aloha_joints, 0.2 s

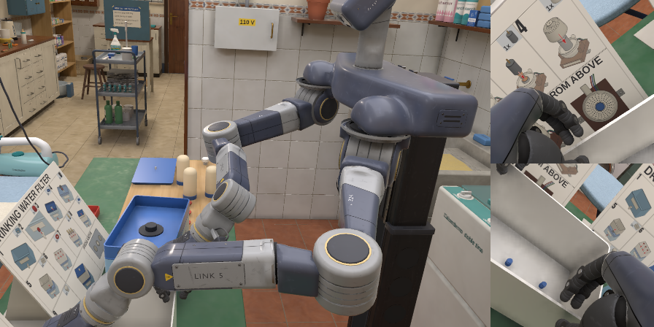R joints -27 75 -86 60 38 -85 91, 456 221 149, 0 0 -100, 100 -1 0, 19, tips 15 30 125, 24 63 126, 6 63 126, -10 40 66, -22 39 59. L joints 61 77 -91 67 73 -47 8, 615 408 148, 0 0 -100, -100 1 0, 20, tips 15 -30 125, 24 -65 125, 7 -63 126, -10 -40 66, -21 -39 59. Torso joints 653. Base. Camera 418 972 740, -11 -92 -37, -99 10 6
[1.065, 1.344, -1.594, 1.167, 1.282, -0.816, 0.141, 0.20, 0.015, -0.030, 0.125, 0.024, -0.065, 0.125, 0.007, -0.063, 0.126, -0.010, -0.040, 0.066, -0.021, -0.039, 0.059, -0.475, 1.309, -1.507, 1.054, 0.662, -1.491, 1.592, 0.19, 0.015, 0.030, 0.125, 0.024, 0.063, 0.126, 0.006, 0.063, 0.126, -0.010, 0.040, 0.066, -0.022, 0.039, 0.059, 0.653, 0.000, 0.000, 0.000]

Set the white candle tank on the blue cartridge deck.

[1.065, 1.324, -1.599, 1.158, 1.268, -0.800, 0.137, 0.15, 0.015, -0.032, 0.124, 0.024, -0.063, 0.125, 0.007, -0.061, 0.125, -0.010, -0.040, 0.066, -0.021, -0.039, 0.059, -0.475, 1.290, -1.509, 1.045, 0.652, -1.475, 1.597, 0.15, 0.015, 0.033, 0.124, 0.024, 0.061, 0.126, 0.006, 0.062, 0.125, -0.010, 0.040, 0.066, -0.021, 0.039, 0.060, 0.653, 0.000, 0.000, 0.000]
